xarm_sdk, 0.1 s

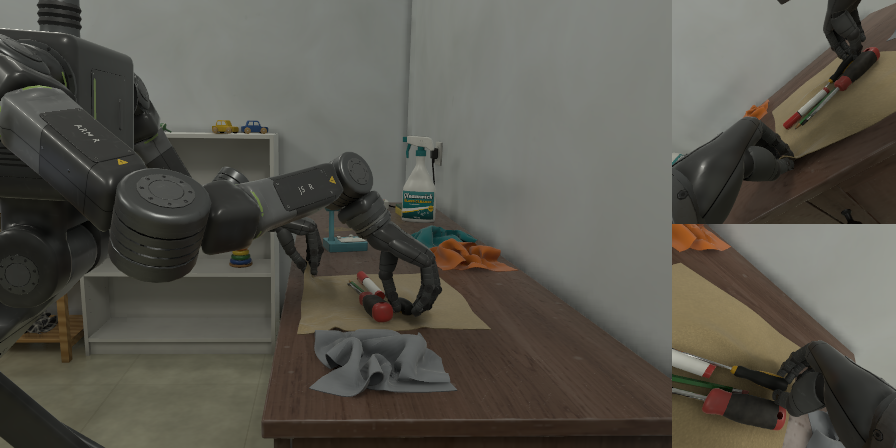R 580 -151 828, 0 0 -100, 100 -1 0, 16, tips 15 32 124, 21 64 126, 3 63 125, -12 57 121, -27 59 109. L 426 80 822, 31 0 -95, -95 1 -31, 0, tips 15 -42 125, 22 -55 127, 3 -48 126, -13 -47 122, -27 -49 110. Base. Camera 429 -964 1108, 5 98 -18, 100 -4 1
right.set_servo_cartesian([579.9, -151.4, 827.8, 179.8, 0.2, 89.6])
right.set_gripper_position(144)
right.move_thumb(14.7, 32.3, 124.3)
right.move_index(20.7, 64.1, 125.6)
right.move_middle(3.3, 63.2, 125.4)
right.move_ring(-12.4, 57.3, 121.2)
right.move_little(-27.2, 59.1, 109.0)
left.set_servo_cartesian([426.0, 80.3, 822.3, -161.9, 0.2, -90.5])
left.set_gripper_position(0)
left.move_thumb(15.5, -41.7, 125.2)
left.move_index(21.5, -54.6, 126.6)
left.move_middle(3.0, -47.8, 125.6)
left.move_ring(-12.8, -47.1, 122.1)
left.move_little(-27.2, -49.0, 109.6)
base.move(0.0, 0.0, 0.0)

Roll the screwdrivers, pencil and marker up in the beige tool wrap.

right.set_servo_cartesian([577.5, -151.2, 827.4, 179.9, 0.2, 89.8])
right.set_gripper_position(13)
right.move_thumb(15.0, 50.5, 118.3)
right.move_index(20.0, 51.8, 121.5)
right.move_middle(4.5, 57.3, 123.4)
right.move_ring(-12.4, 57.2, 121.3)
right.move_little(-27.1, 59.0, 109.0)
left.set_servo_cartesian([425.9, 80.6, 822.2, -161.9, 0.2, -90.5])
left.move_thumb(16.8, -64.3, 115.9)
left.move_index(19.7, -39.7, 120.3)
left.move_middle(4.4, -41.0, 121.9)
left.move_ring(-12.8, -47.9, 122.1)
left.move_little(-27.5, -49.4, 109.6)
